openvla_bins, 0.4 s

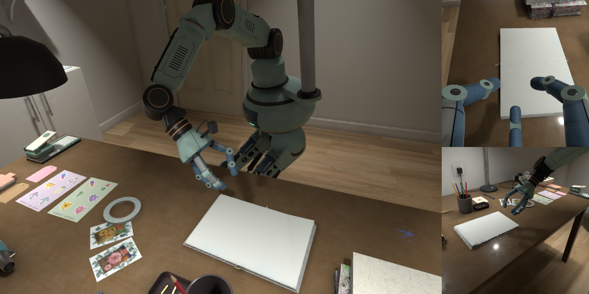R 6 83 673, 65 76 3, -73 63 -28, 50, tips 0 -33 146, 29 17 147, -29 17 147. Camera 517, -5 -85 -52

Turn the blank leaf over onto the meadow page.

112 147 152 124 133 120 91 128 128 128 128 128 128 128 128 128
